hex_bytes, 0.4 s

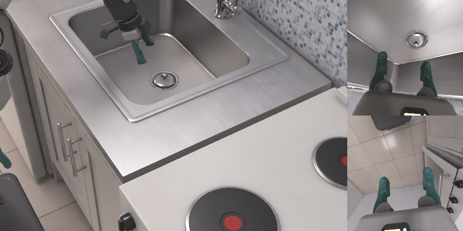R -381 882 726, 1 100 0, 85 0 52, 72. L -72 976 1252, 38 92 -9, 23 0 97, 72. Camera 1113, 1 70 71, 100 -1 0

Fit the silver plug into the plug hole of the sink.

done
